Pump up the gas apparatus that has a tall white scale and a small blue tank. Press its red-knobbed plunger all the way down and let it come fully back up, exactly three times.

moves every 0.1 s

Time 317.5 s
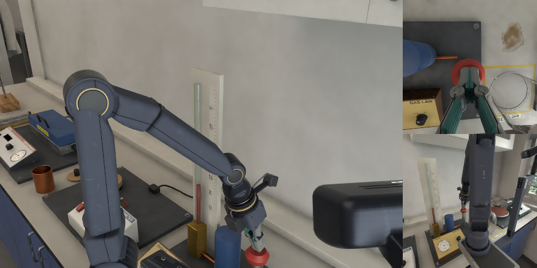C525 R534643411532594515568488427000e460545381

hold
R500509500
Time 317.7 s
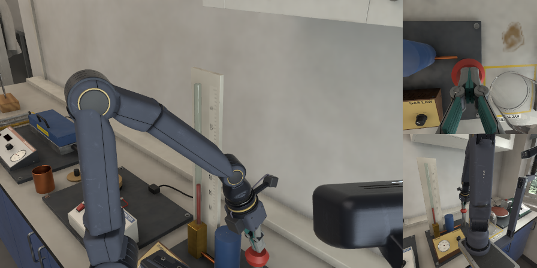C525 R534643411532594515568488427000e460545381

hold
hold
R499495500
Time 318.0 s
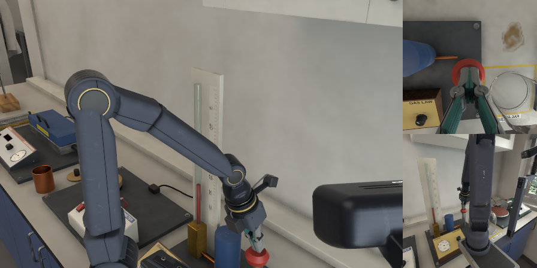C525 R534643411532594515568488427000e460545381

R499480500
R500465500
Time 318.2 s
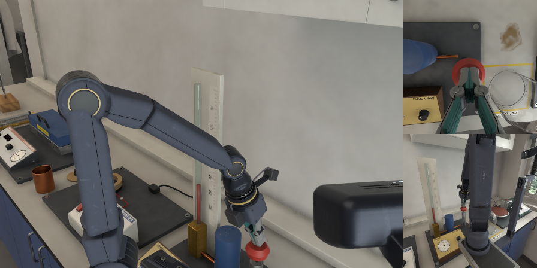C525 R534637411532594515568489427000e457545380

R501457500
R501460500
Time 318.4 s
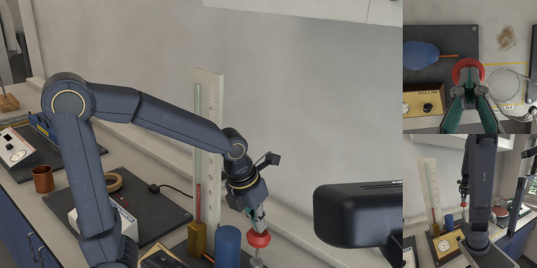C525 R534627411532594515568489427000e452545380

R500468500
R500481500
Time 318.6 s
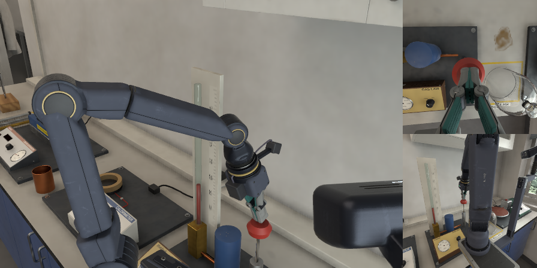C525 R534621411532594515568488427000e449546379

R501495500
R501512500
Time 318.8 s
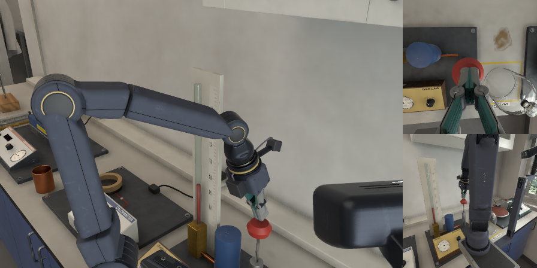C525 R534622411532594515568488427000e448546379

R500525500
R500535500
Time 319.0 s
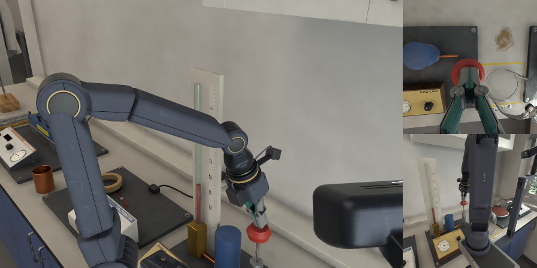C525 R534628411532594515568488427000e450546380

R499541500
R499540500
